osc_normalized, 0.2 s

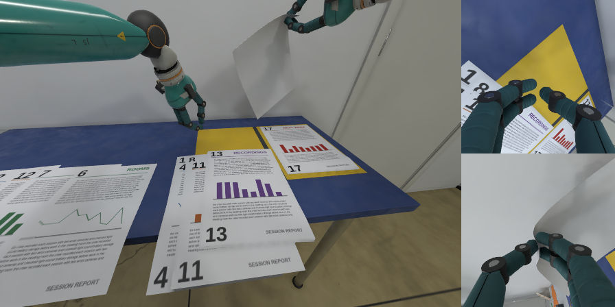R 751 -169 1105, 77 62 -17, -12 -11 -99, 0, tips 0 -7 147, 12 5 148, -12 6 148. L 644 99 844, 36 -24 -90, 77 -48 43, 3, tips 0 11 145, 12 -10 147, -12 -10 146. Base. Head 0 35. Camera 196 0 1040, 82 0 -57, 0 -100 0

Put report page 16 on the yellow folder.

[-0.001, -0.039, -0.062, -0.001, 0.001, -0.034, 1.00, 0.000, 0.000, 0.000, 0.000, 0.000, 0.000, 0.000, 0.000, 0.000, 0.000, 0.000, 0.000, 0.000, 0.000, 0.000, 0.95, 0.000, 0.000, 0.000, 0.000, 0.000, 0.000, 0.000, 0.000, 0.000, 0.000, 0.000, 0.000, 0.000, 0.000]
